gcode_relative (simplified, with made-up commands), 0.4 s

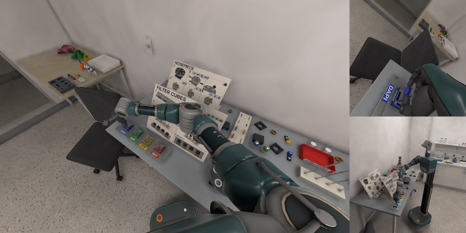R 623 191 78, -1 0 -100, 76 65 -1, 11, tips 17 29 107, 18 64 109, 6 45 63, -10 43 56, -22 42 51. Base. Head -14 51. Camera 129 -20 679, 61 -15 -78, -24 -97 0

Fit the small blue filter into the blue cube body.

G91 G1 X-0.5 Y0.5 Z-14.2 A0.0 B0.1 C1.0 S0.0
